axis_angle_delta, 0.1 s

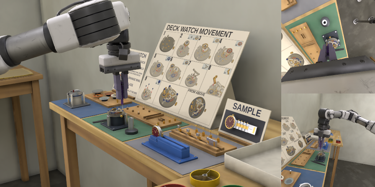R 670 170 940, 0 0 -100, -99 -14 0, 8. Base. Camera 369 -1132 1281, 26 93 -25, 96 -28 -5

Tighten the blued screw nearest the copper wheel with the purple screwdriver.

position: 0.0 0.0 0.2; rotation: -0.10 0.02 -0.99 3.3; gripper: 0.0
base: 0.0 0.0 0.0
